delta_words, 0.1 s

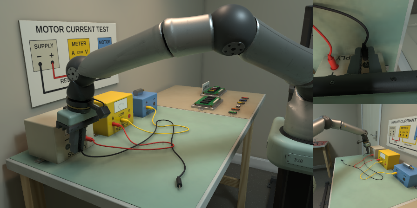R -227 315 656, -18 98 10, -49 0 -87, 12. Base. Camera 363, 0 28 96, 100 1 0

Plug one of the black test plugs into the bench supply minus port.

R left 5 away 2 tipaway 0 close 12
